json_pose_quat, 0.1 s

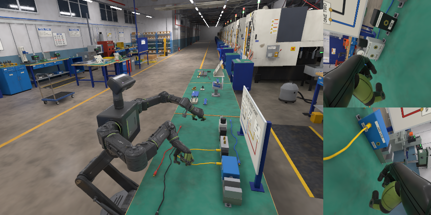R 473 -221 87, -4 -50 -86, 100 -9 0, 15, tips 17 26 106, 17 68 108, 6 44 74, -10 40 66, -21 40 59. L 525 364 88, 4 50 -86, -100 8 0, 14, tips 17 -26 106, 17 -68 108, 6 -43 74, -10 -40 66, -21 -40 60. Base. Camera 592 -1030 743, -24 90 -36, 97 24 -5
{"right": {"position": [0.473, -0.221, 0.087], "rotation": [0.177, 0.713, 0.651, -0.191], "gripper": 0.015, "thumb": [0.017, 0.026, 0.106], "index": [0.017, 0.068, 0.108], "middle": [0.006, 0.044, 0.074], "ring": [-0.010, 0.040, 0.066], "little": [-0.021, 0.040, 0.059]}, "left": {"position": [0.525, 0.364, 0.088], "rotation": [0.191, -0.653, 0.711, 0.177], "gripper": 0.014, "thumb": [0.017, -0.026, 0.106], "index": [0.017, -0.068, 0.108], "middle": [0.006, -0.043, 0.074], "ring": [-0.010, -0.040, 0.066], "little": [-0.021, -0.040, 0.060]}, "base": [0.000, 0.000, 0.000]}

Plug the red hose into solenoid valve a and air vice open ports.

{"right": {"position": [0.472, -0.221, 0.088], "thumb": [0.017, 0.025, 0.107], "middle": [0.006, 0.044, 0.073]}, "left": {"position": [0.524, 0.364, 0.089], "rotation": [0.192, -0.653, 0.711, 0.177], "middle": [0.006, -0.044, 0.074], "little": [-0.022, -0.040, 0.059]}, "base": [-0.030, 0.002, -0.002]}
